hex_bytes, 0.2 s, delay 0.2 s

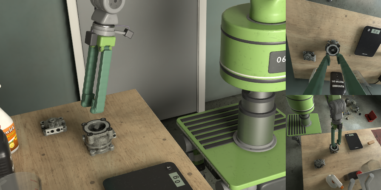R -188 670 1161, -22 96 -17, 61 0 -79, 32. Camera 833, -3 49 87, 100 5 0

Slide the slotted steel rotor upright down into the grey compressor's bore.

7EB7FD7A08008008006D4
